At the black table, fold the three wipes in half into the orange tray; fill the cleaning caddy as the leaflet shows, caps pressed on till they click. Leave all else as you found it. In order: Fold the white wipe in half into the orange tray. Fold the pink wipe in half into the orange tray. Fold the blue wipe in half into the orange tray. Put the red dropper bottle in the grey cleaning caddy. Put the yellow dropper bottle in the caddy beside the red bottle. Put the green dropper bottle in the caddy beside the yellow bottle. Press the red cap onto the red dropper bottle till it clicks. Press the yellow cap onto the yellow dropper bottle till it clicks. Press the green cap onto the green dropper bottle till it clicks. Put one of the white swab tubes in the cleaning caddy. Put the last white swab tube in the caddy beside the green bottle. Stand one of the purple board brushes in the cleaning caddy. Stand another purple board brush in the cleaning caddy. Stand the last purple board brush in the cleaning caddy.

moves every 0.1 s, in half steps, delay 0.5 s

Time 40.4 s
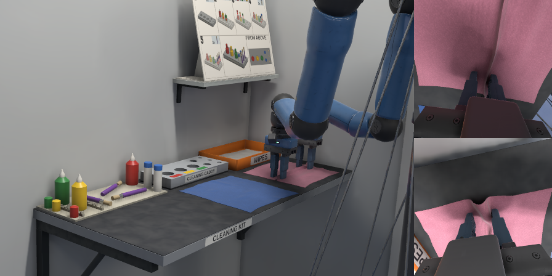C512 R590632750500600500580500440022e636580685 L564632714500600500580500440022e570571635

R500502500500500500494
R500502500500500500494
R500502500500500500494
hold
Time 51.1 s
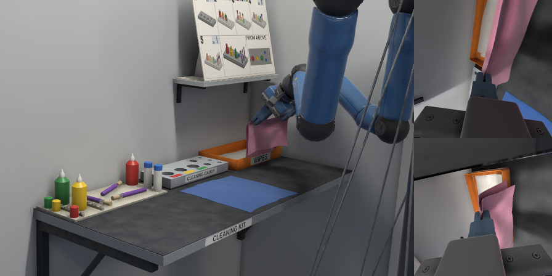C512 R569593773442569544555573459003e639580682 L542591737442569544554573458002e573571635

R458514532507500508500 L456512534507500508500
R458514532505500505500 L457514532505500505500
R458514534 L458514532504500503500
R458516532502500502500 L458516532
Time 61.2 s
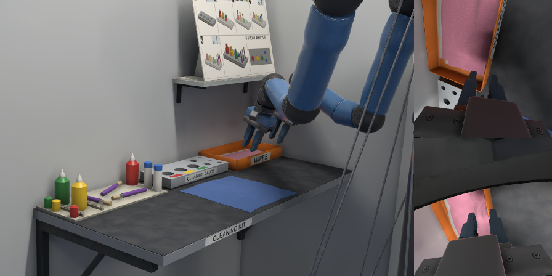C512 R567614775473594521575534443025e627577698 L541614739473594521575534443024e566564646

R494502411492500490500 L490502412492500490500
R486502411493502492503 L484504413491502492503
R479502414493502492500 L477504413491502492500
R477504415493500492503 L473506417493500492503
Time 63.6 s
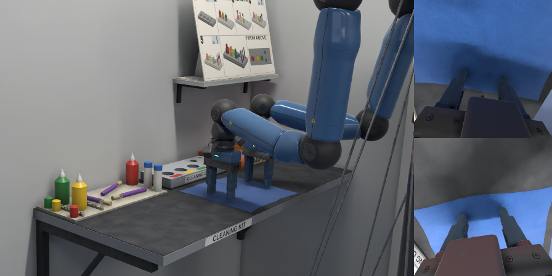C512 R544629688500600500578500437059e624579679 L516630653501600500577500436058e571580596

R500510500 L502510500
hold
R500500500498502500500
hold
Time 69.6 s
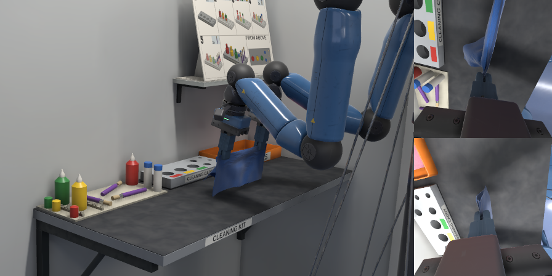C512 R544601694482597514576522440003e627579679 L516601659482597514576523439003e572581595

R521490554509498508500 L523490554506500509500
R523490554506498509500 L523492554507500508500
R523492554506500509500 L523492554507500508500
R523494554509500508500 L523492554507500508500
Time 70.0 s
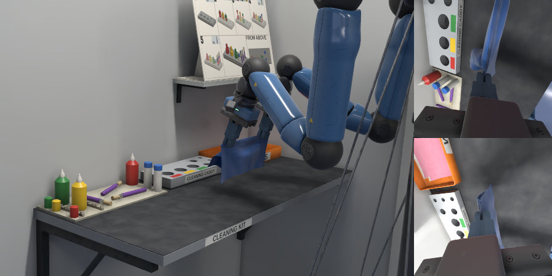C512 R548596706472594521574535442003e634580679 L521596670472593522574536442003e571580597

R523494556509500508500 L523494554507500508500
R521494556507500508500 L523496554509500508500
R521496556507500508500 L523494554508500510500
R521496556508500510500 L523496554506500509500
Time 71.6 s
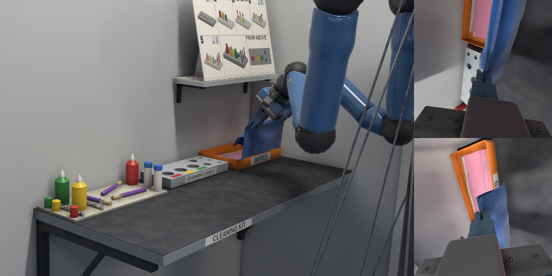C512 R567592756448576539560565454003e642581676 L541592720448576539560565454003e572576623

R500500502502500500500
hold
hold
hold
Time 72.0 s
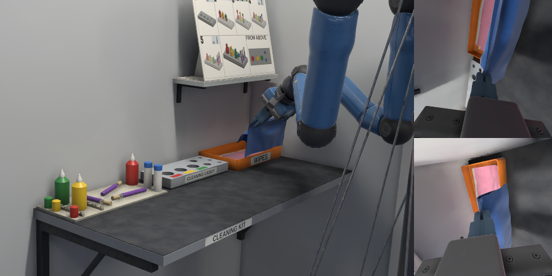C512 R571592765444572542557569457003e641581678 L544592729444572542557570456003e574574629

hold
hold
hold
hold
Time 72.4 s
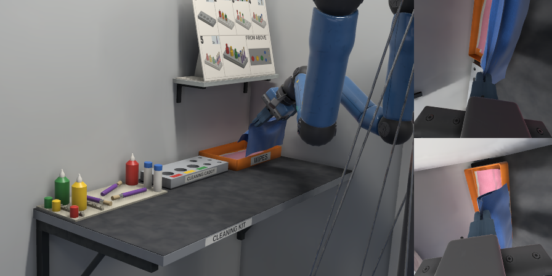C512 R571592766444571543557570457003e641581678 L544592730444571542556570457003e574574629

hold
hold
hold
hold
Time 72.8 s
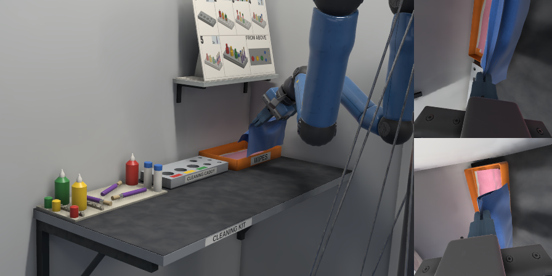C512 R571592766444571542557570457003e641581678 L545592731444571542556570456003e574574629

hold
hold
R498500510502500502500 L494498507502500502500
R494500519503500505500 L490496518505500505500
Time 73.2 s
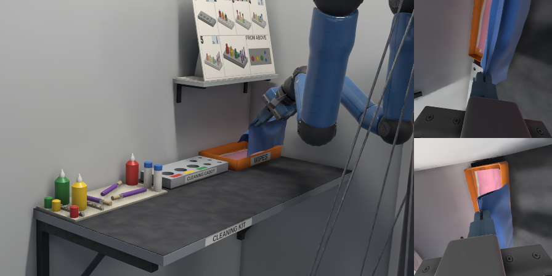C512 R571592766444571542557570457003e641581678 L544592730444571542556570456003e574574629

R488500526505500507500 L486496528507500508500
R485502534506500509500 L482496535506500509500
R478502536508500512500 L476496538508500510500
R472502535510502512500 L470496537510500510500
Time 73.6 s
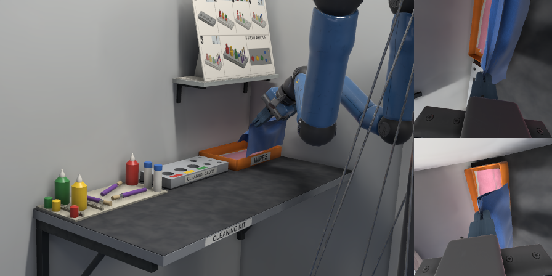C512 R571592767444571543557570457003e641581678 L544592731444571543556570457003e574573630

R469504532508502510500 L466498534508500510500
R467506530507500506500 L465502529507500508500
R465508529505500505500 L466504527505500505500
R465510529505500507500 L466508527505500505500
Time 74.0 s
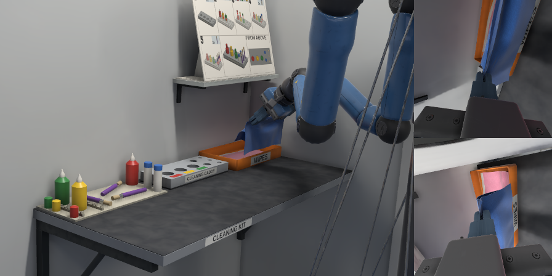C512 R568592773440566545552575460003e639580681 L541591737440565546552576460003e574572633

R466510527505500507500 L465508529505500505500
R466510527505500505500 L466508527503500505500
R466510527 L466508526503500505500
R466510527502500502500 L466510526
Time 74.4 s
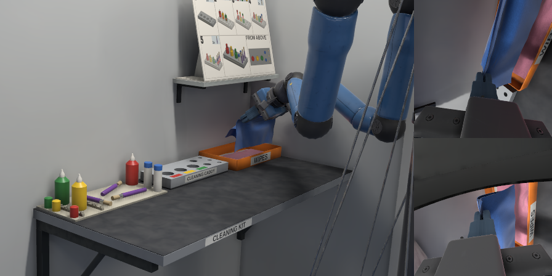C512 R561594780436559549547581464003e636580686 L533591745436559549547581465003e572570638

R466512526 L466512527
R466514526 L466514527
R468512526502500502500 L468512524502502502500
R473512523 L473512521
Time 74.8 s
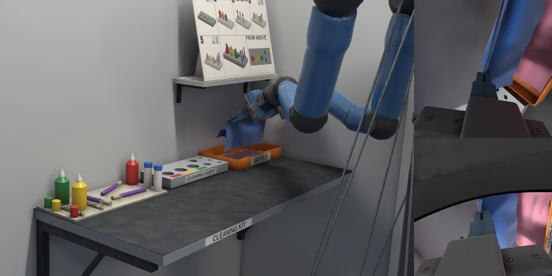C512 R553596787433555551544584467003e632579691 L525593751433555550544584467003e569567643

R478510516 L478510516
R483504511 L483506513
R493502505
hold
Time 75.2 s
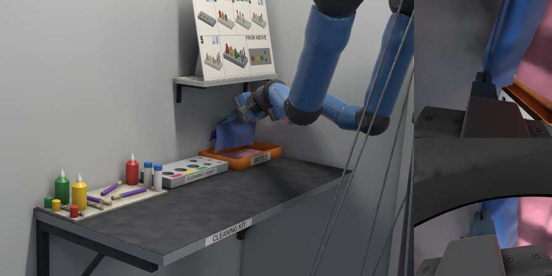C512 R545599793433554551543584467003e627577698 L517597758433554551543584468003e566562649

L500498498
hold
hold
hold
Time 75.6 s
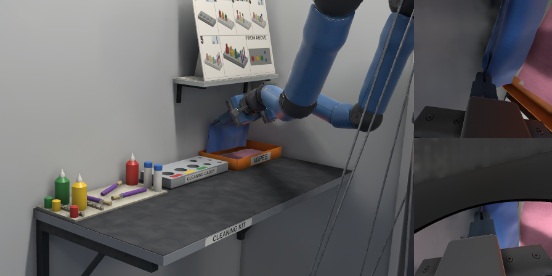C512 R540601797432553551542585467003e625576701 L513599761433553552542585468003e564559652

hold
L500500500
hold
hold
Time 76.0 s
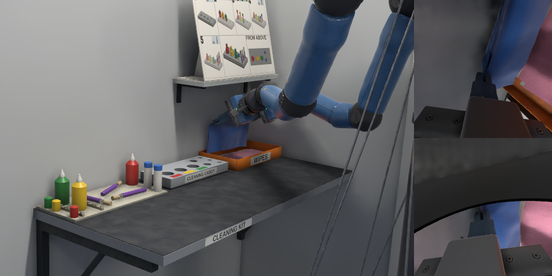C512 R540601797432553551542585467003e625576701 L513599761433553552542585468003e564560652

hold
R500504498 L502506498
R503510496500500498500 L505512497498498498500
R507518495499500496500 L508518493497498495500
R509522494497500495500 L509520494497500495500
R512522490493500492500 L512526490493500492500
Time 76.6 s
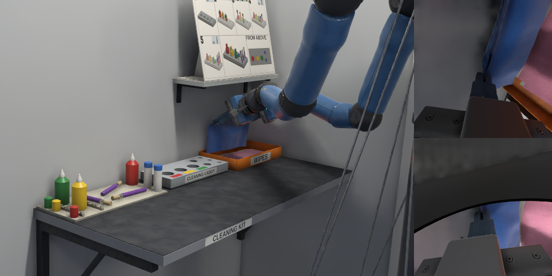C512 R540601797432553551542585467003e625576701 L513599761433553552542585468003e564559652

R515524489492500490500 L515526487492500490500
R517524489492500488500 L517526487492500490500
R517522487492502488500 L519526486492500490500
R517522487492502490500 L519524486492500488500
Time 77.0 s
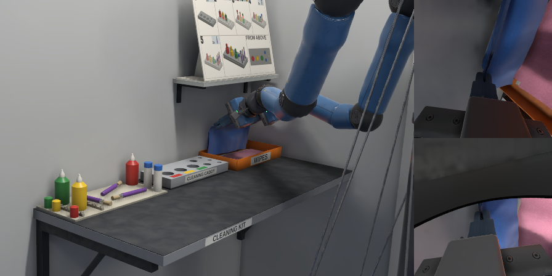C512 R541605796434556550544583466003e626576700 L514603760434556550545583466003e564559652

R517522487492500490500 L519524486492500488500
R517522487490500488500 L517524485490500488500
R515522487489500485500 L517524485491500486500
R515522489489500485500 L517522487489500485500
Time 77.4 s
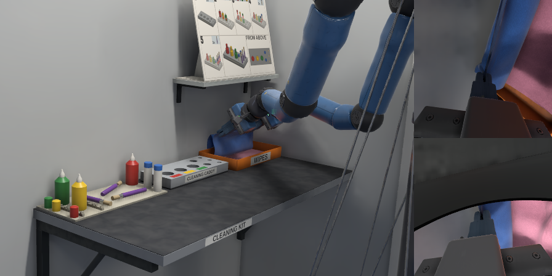C512 R545610793439564547551577461003e626577700 L518609757438564546551577461003e565560651

R515520489491500486500 L519522488489500485500
R515520487491500486500 L519522486489500485500
R517518487489500485500 L517522485489500485500
R517516487489500485500 L517518487491500486500
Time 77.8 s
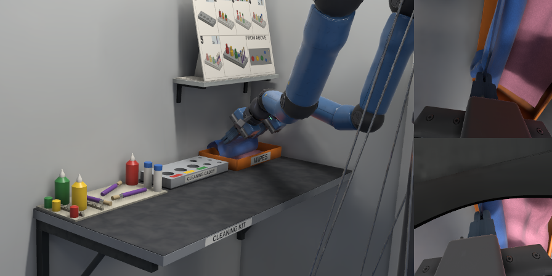C512 R549615790445573542557569456003e626577700 L522614754445572542558569456003e565560651

R517516487489500485500 L517518485491500486500
R517516487489500485500 L517518485489500485500
R517512489489500485500 L517516485488500487500
R515510489490500488500 L517514487488500487500
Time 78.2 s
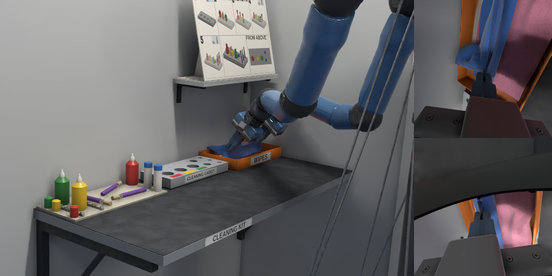C512 R552620787454581536564559451003e625576701 L526619751454581535565558451003e564559652

R515510489490500488500 L517512489490500488500
R512508490492500490500 L512508490494500491500
R508504493495500493500 L508506491495500493500
R505502497497500495500 L505502497497500495500
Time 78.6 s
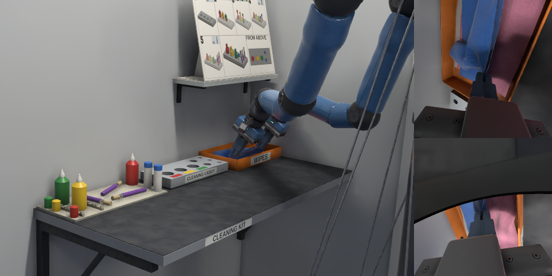C512 R556623785463588529570547446003e623575703 L530623748463588528570547447003e564558653

hold
hold
hold
hold
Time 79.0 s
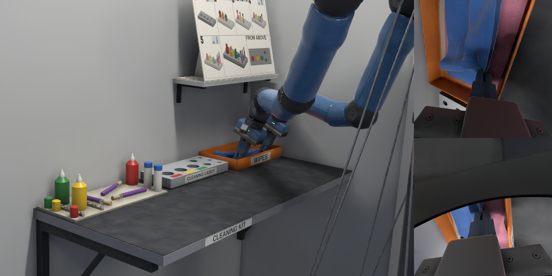C512 R558625783470592523573538444003e622575704 L533626746469592523574538444003e563557654

hold
L500500498500500500512
hold
hold
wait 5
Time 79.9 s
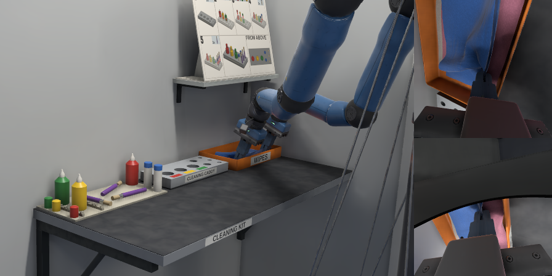C512 R559625783470593523574537444003e622575704 L533626746470593523574537444003e563557655

hold
hold
R500500500500500500511
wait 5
R503494496 L500494498
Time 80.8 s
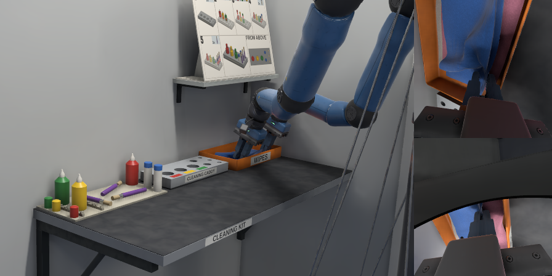C512 R559626783470593523574537444008e622575704 L533626746470593523574537444015e563557655

R505488495502500502500 L503488496502500502500
R508484493 L507484495
R510482492502500502503 L509480496502500502503
R510478490503500505500 L509478494502500502500
R513478488502500502505 L510480490502500502504
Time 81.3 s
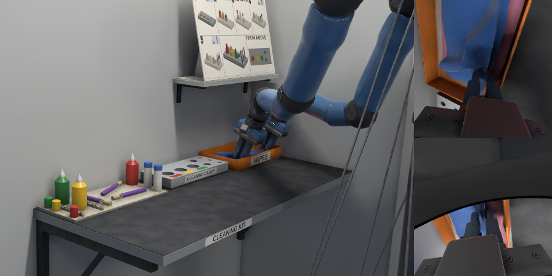C512 R559625783470593523574537444014e622575704 L533625746470593523574537444015e563557654

R513480488 L513480488
R513480488 L513480488500500500505
R515480487498500498500 L513480488498500498500
R517482487498500498504 L515480487
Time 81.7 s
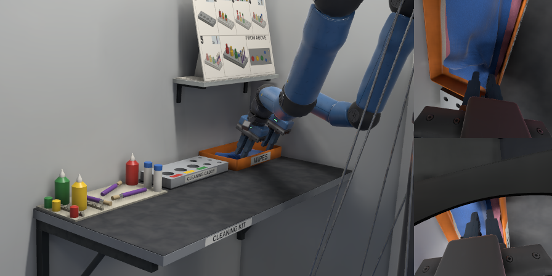C512 R561621781468591525573540444014e625576701 L535621744468592524573540445015e565560651

R515484487498500498500 L515484487498500498500
R513486486 L513486488
R510488490 L510488492
R510492492498500500500 L509494494498500500503
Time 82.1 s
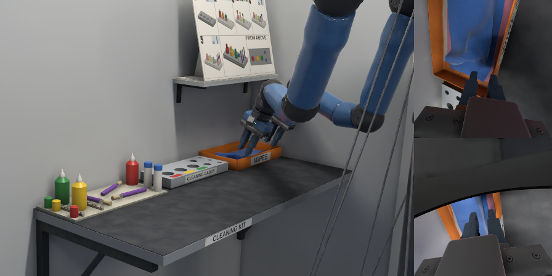C512 R564616778469592524573540444019e627577699 L538617742469592524573539445022e566563648

L505496497
hold
hold
L500500498
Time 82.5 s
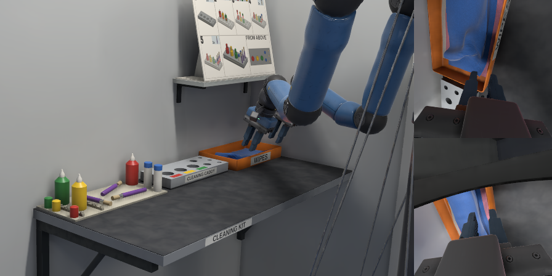C512 R567613775470592524573539444023e628578697 L541613739470592524574538444022e567564646

L500500498
hold
hold
R497498493502494498500 L491496486500498498500
R492496488503490496503 L480492469503494496503
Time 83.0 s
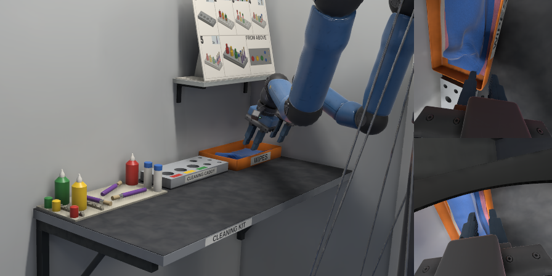C512 R567613775470592523573538444023e628578697 L541613739470593523574538444025e567564646

R488496481505486497500 L469486453505488497500
R483494476507480497504 L457484440505484497506
R481494474509478496500 L453482431505482495500
R479494473509476496506 L450482428505482495508
R479498473509474496500 L448482428505480495500
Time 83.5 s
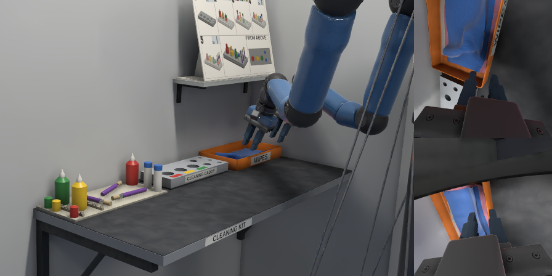C512 R567613774470593523576538447023e628578696 L539612736471593523575537446025e566566643

R479498473509472496500 L446484427505478495503
R479498475511470496500 L447484432507476495500
R476498477511468496504 L452486439507476495503
R478500479513468497500 L454488445509474494500
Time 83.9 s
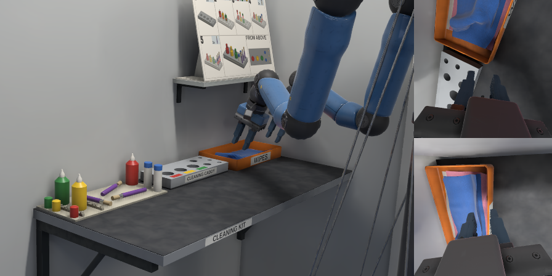C512 R563612768469592523585538463029e628578694 L529608721471593523583537458033e564572632

R477500481513468497500 L455488450509472494500
R477502485513468497500 L459488454509472494500
R474502486513468497504 L460490457509474496505
R476502489513468497500 L460490459509474496500
